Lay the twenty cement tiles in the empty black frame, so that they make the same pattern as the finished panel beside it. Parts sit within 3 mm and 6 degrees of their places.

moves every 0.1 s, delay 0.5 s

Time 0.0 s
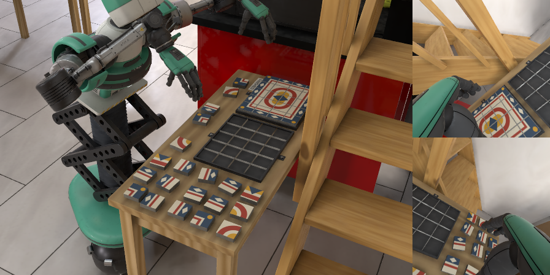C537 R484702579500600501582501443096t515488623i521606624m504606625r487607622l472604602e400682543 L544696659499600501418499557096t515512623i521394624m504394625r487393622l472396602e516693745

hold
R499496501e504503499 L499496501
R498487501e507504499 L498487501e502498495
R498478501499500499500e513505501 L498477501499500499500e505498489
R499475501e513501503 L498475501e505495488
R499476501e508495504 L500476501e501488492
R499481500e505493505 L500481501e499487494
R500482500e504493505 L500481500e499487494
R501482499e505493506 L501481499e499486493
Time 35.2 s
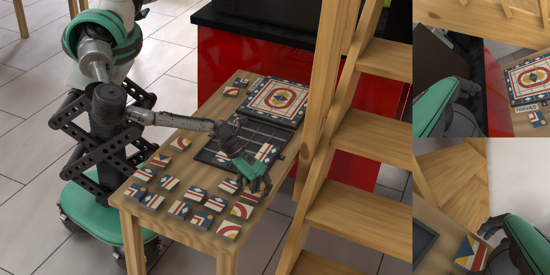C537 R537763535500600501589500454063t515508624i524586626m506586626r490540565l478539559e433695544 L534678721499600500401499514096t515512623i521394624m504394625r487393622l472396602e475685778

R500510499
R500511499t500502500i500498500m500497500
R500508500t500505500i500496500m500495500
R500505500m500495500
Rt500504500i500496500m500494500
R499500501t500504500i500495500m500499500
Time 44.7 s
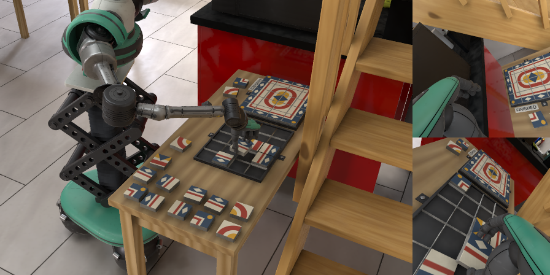C537 R533758592499600501552500586051t515513624i524579625m507579625r490541556l478541551e444699550 L534678721499600500401499514096t515512623i521394624m504394625r487393622l472396602e475685778

R509506534t503525495i498487498m500488497
R505506521500499499500t502523496i499488498m500489497
R502504509t502521497i499489499m500490498
Rt501520497i499490499
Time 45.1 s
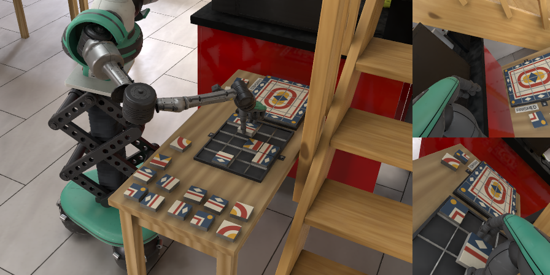C537 R540758616499600500548500588050t514514624i524579625m506579625r490543556l478542551e457702560 L534678721499600500401499514096t515512623i521394624m504394625r487393622l472396602e475685778

Rt501519497m499491498
hold
hold
Rt502523496i499489498m500489497
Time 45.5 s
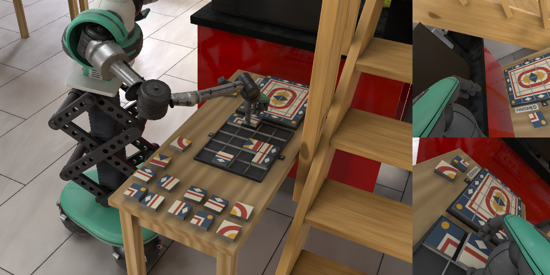C537 R543761629499600500546500589051t514513624i524579625m507579625r490543556l478542551e462704566 L534678721499600500401499514096t515512623i521394624m504394625r487393622l472396602e475685778

Rt502525496i499488498m500488497
Ri499487498
Rt502525495
hold
hold
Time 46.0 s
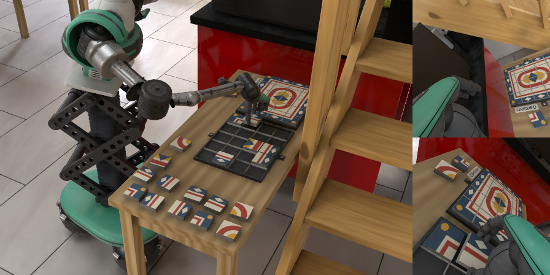C537 R543761629500600500546500589051t514513624i524579626m506579625r490543556l478542551e462704565 L534678721499600500401499514096t515512623i521394624m504394625r487393622l472396602e475685778

R499501501
R499504501500500499500
R499508501t501524496i499488498
R500509500
R500509500
R500507500t502523496m500489497
hold
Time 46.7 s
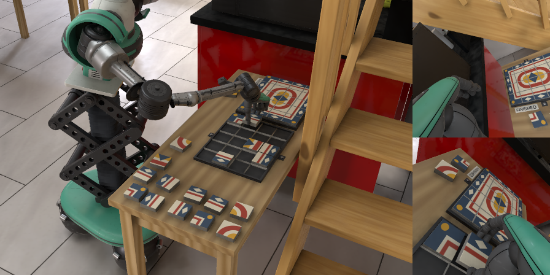C537 R543762630500600501546499589051t515513624i524579625m506579625r490543556l478542551e462704565 L534678721499600500401499514096t515512623i521394624m504394625r487393622l472396602e475685778

Rt502522496i499489498
hold
hold
R500500500t501512499i500494500m500495499
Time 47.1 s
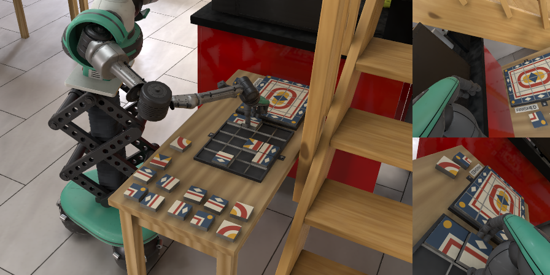C537 R543766630501600501546499589051t514513624i524579625m506579625r490543556l478542551e462706566 L534678721499600500401499514096t515512623i521394624m504394625r487393622l472396602e475685778

R500501500t500501500i500500501m500500501
Rt500499500i500501500m500501500
R499498500t500499500i500501500m500501500
R499491500t500498500i500502500m500502500
R500483501t500498500i500503500m500503500
R500479507t500496500i500505500m500505500r500499502l500500502
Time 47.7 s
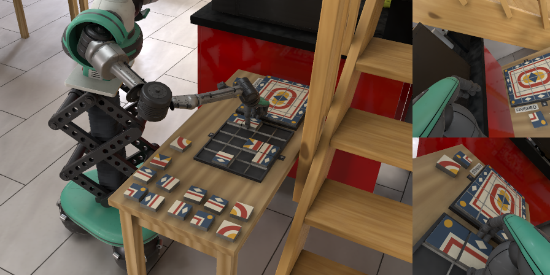C537 R543766630501600501546499589052t514513624i524579625m507579625r490543556l478542551e462706566 L534678721499600500401499514096t515512623i521394624m504394625r487393622l472396602e475685778

R499481517500499500500t500498500r500498506l500499503
R497486534500498500500t501499500i500502500r500499505l501498506e513494511
R496491549500497500500r500499503e518496518
R496495559500497500500r500500502l500500503e521499525
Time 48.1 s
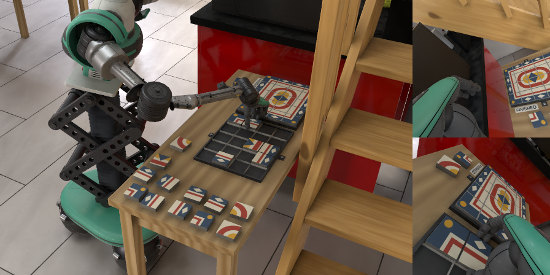C537 R543764630501600501546499589056t514510624i524581626m507581626r490543556l478542551e462705566 L534678721499600500401499514096t515512623i521394624m504394625r487393622l472396602e475685778

R496498561500497500500r500500502l500500502e521501530
R496500561500497500500l500500502e521501534
R495501561500497500500r500500502l501499502e520501537
R495503561500497500500r500500502e518503540
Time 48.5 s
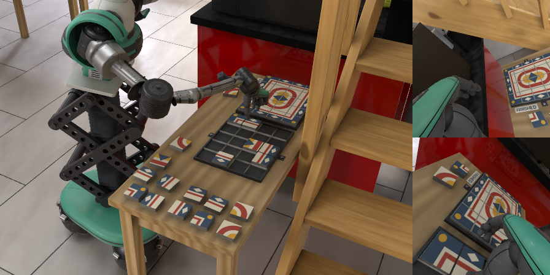C537 R542757639501600501545499589063t515508624i524585626m507585626r490541561l479540556e466702569 L534678721499600500401499514096t515512623i521394624m504394625r487393622l472396602e475685778

R496504561501497500500e516503543
R496507561501497500500r500499501e514503546
R495507560500497500500r500499501
R496507553
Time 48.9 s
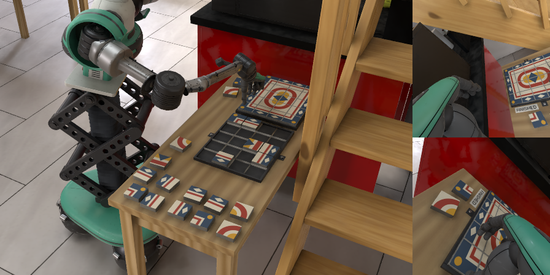C537 R540757664500600500541500591063t515508624i524585626m507586626r490541563l478540558e475703583 L534678721499600500401499514096t515512623i521394624m504394625r487393622l472396602e475685778

R497507544500498499500
R497507531
R498506519
R499504508
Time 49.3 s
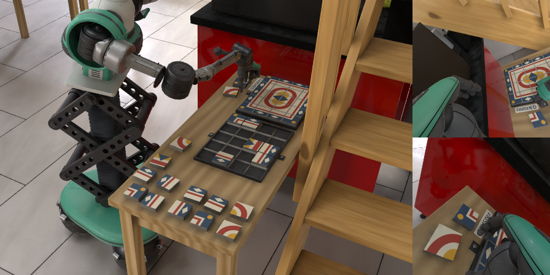C537 R538760692499600500536500593063t515508624i524585626m507586626r491540565l479539559e480704602 L534678721499600500401499514096t515512623i521394624m504394625r487393622l472396602e475685778

R500502502
hold
hold
R500503500
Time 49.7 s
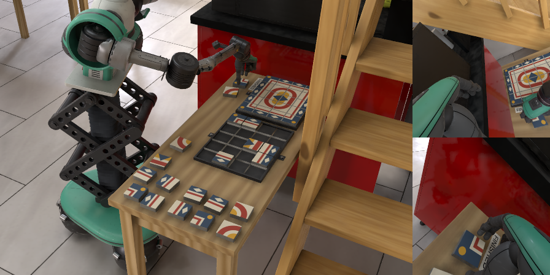C537 R536762706500600500534500594063t515508624i524585626m507586626r491540566l479539559e481705615 L534678721499600500401499514096t515512623i521394624m504394625r487393622l472396602e475685778

R500507500500499501500
R500510500
R500510499t500503500i500498500m500497500
R500508499t500505500i500496500m500495500
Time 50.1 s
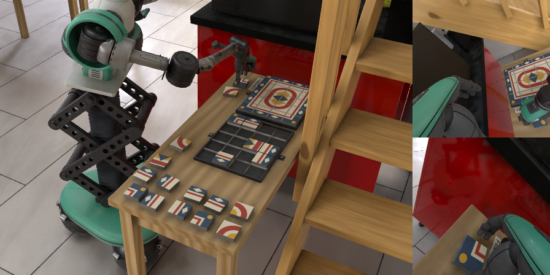C537 R536763706500600500535500594063t515508624i524585626m507586626r491540566l479539559e481705616 L534678721499600500401499514096t515512623i521394624m504394625r487393622l472396602e475685778

R500505499t500505500m500495500
R500502500t500505500i500496500m500495500
Rt500504500i500495500m500499500
Rt500506499i499497499m500496499
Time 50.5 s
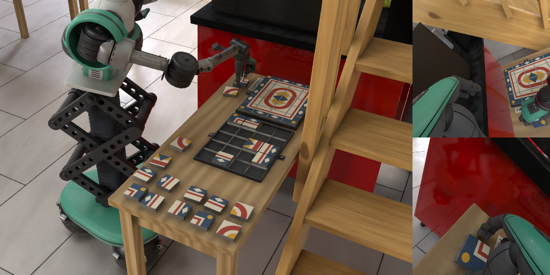C537 R536767707499600500534500594062t515508624i524585626m507585626r491540566l479539559e480707617 L534678721499600500401499514096t515512623i521394624m504394625r487393622l472396602e475685778

R500497500t501522496i499490498m499489497r499501498l500501498
R500491500t503537491i498483497m499482495r500500497l500500497
R499483499t503540488i498480496m499480494r500500497
R497480492t504541488i498478496m500478494r500500497l501500497e503490483
R494480481501501500500t503538488i499479496m500479494r500500497e503490472
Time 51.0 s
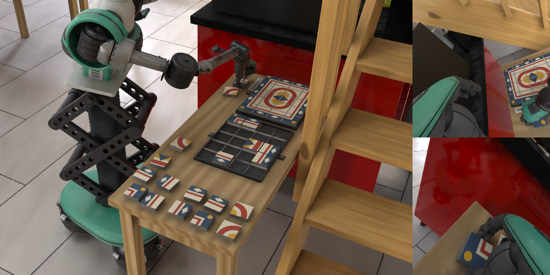C537 R536768706499600500534500594053t515513624i524581626m507581626r491540566l479539559e480708617 L534678721499600500401499514096t515512623i521394624m504394625r487393622l472396602e475685778

R490483464t502534491i499481497m500481495r500500497l501501498
R485485448500502500500t502529493i499485498m499485496r500500497l500500498
R482491437t501522496i499489499m499488498l500500498
R480496434500502500500t501517497i499492499m499491498r500501497l500500498e479498436
